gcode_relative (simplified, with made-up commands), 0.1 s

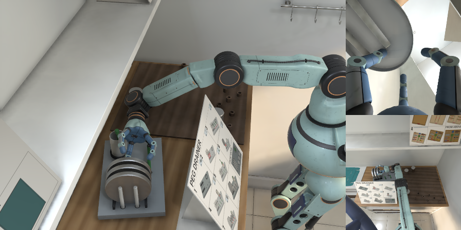R 633 365 170, -16 98 -12, -43 4 90, 82, tips 0 -49 146, 43 24 147, -42 24 147. Base. Camera 335 1303 1148, 13 -76 -64, -99 -16 -2

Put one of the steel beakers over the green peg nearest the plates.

G91 G1 X0.9 Y-4.1 Z1.0 A0.0 B0.0 C0.0 S81.9
